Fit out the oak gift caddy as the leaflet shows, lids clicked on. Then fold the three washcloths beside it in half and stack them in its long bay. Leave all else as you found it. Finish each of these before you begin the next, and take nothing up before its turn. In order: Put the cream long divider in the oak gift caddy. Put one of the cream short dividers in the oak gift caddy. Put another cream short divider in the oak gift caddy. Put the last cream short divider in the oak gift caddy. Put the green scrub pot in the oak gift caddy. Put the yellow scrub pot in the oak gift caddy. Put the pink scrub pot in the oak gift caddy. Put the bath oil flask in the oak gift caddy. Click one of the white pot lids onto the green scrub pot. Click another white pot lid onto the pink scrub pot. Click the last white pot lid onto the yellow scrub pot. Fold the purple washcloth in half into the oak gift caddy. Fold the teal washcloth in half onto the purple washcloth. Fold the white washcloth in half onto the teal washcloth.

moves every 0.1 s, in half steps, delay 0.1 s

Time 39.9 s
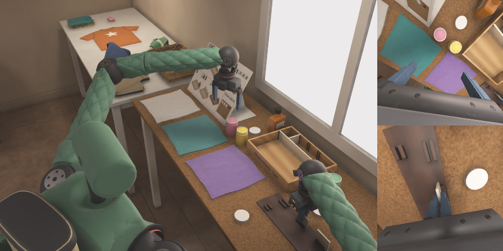C536 R591756456500600500591500543005e601704330 L535711575500600500576500435110e410673589

R498444499
R496424503
R498412508498502499500
R503422524500512500500e510464540
R508446543500522500500
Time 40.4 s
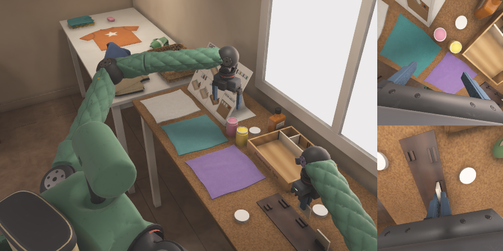C536 R592741457500600500591500542005e601700332 L535710575500600500576500435110e410673589

R514474562500532500500
R517490573500536500500
R519498577500538500500
R518498576501538498500e517472580
R517496578501538498500e515470581
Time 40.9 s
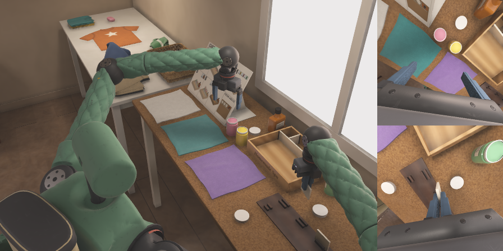C536 R596734472499600500599501516005e606692347 L535711575500600500576500435110e410673589

R517496578501538498500e513474585
R518498576501538498500e511482584
R519498577501538498500e509482587
R519498577501538498500e507484586
R518498579500538500500e505486587
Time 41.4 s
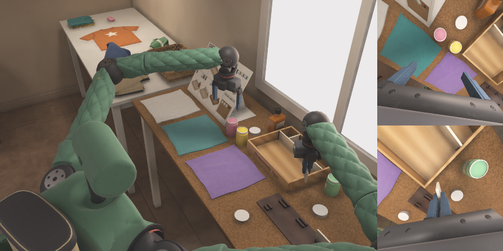C536 R601734493500600500598500481005e608685366 L535711575500600500576500435110e410673589

R517496578500538500500e502486588
R517496578501538498500e499488589
R518496576501538498500e497490588
R518498576501538498500e496496589
R518498576501538498500e494496590
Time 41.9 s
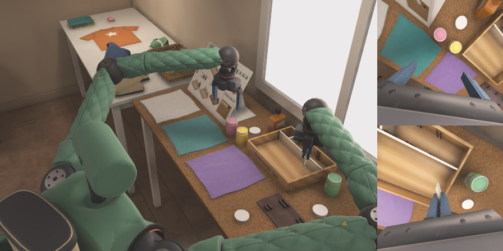C536 R607735513500600499586500449005e608681386 L535711575500600500576500435110e410673589

R518498579501538498500e490496593
R517496578501538498500e488498592
R517496578501538498500e486500593
R517498578501538498500e482500595
R519500577501538498500e479504596
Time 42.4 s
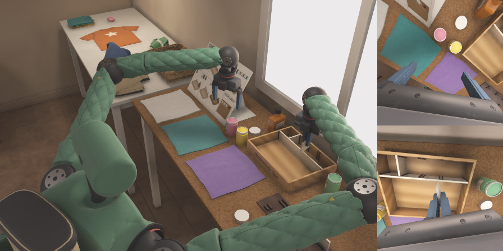C536 R612735533500600499564499423005e606678406 L535710575500600500576500435110e410673589

R518504571501536498500
R514510558503530499500
R509522537503518499500
R506530519
R503528506
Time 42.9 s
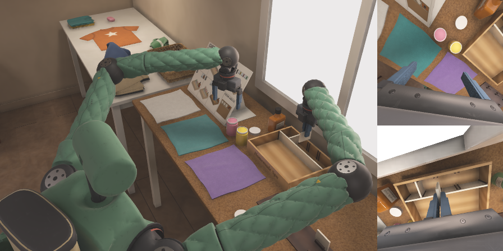C536 R617738550500600500540500408005e602679423 L535711576500600500576500435110e410673589

R501518503
R497508501
R497502501
hold
hold
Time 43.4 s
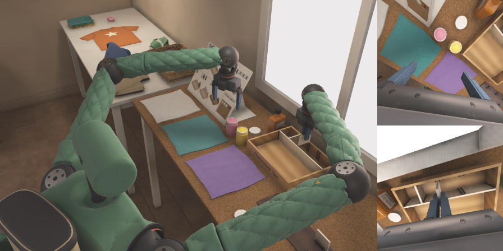C536 R617743551500600500539500408005e602682424 L534710575500600500576500435110e410673589

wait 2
R497500501
R497504501e495508522
R497508501
R496506498
R496508498
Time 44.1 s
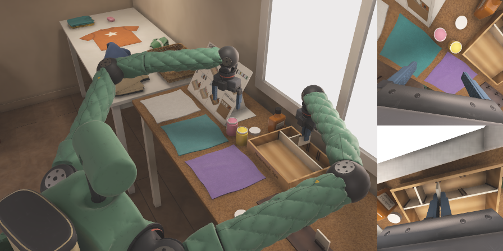C536 R617745552500600500539500408005e602681425 L534711575500600500576500435110e410673589

R498508499
R498508499
R498508499
R498508499
R496508498
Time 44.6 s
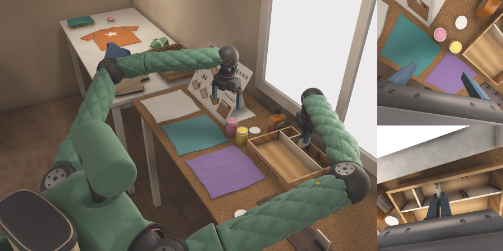C536 R618748552500600500539500408005e603683425 L535711575500600500576500435110e410673589

R496508498
R498508499
R498508499
R498508499
R498510499
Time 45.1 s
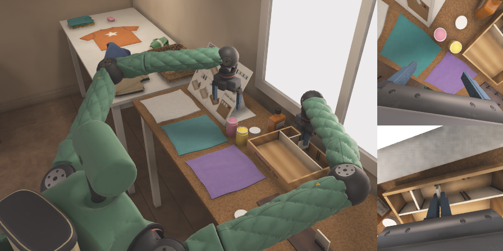C536 R617751552500600500539500408005e603685425 L535711575500600500576500435110e410673589

R498508499
R496508498
R496508498
R498508499
R498508499
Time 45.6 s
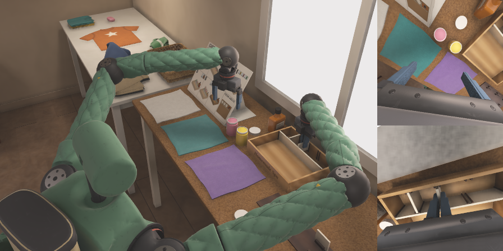C536 R617754551500600500539500408005e603686425 L534711575500600500576500435110e410673589

R498508499e496510520
R498508499
R497506501
R496506498
R498504499
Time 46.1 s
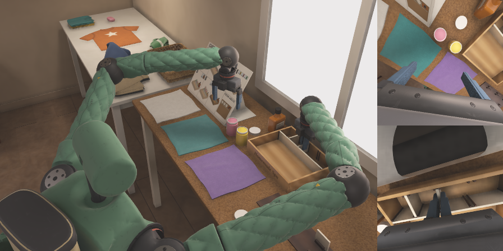C536 R617757552500600500539500408005e603687425 L534710575500600500576500435110e410673589

R498496499
hold
hold
hold
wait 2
R496498498500500500523
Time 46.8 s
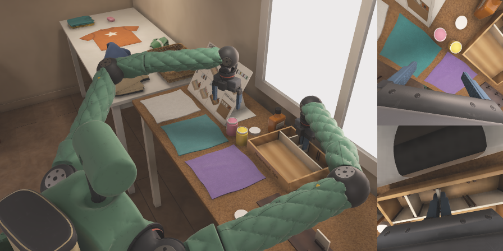C536 R617757552500600500539500408005e603687425 L535711575500600500576500435110e410673589

hold
hold
R498496499
hold
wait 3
R498480499
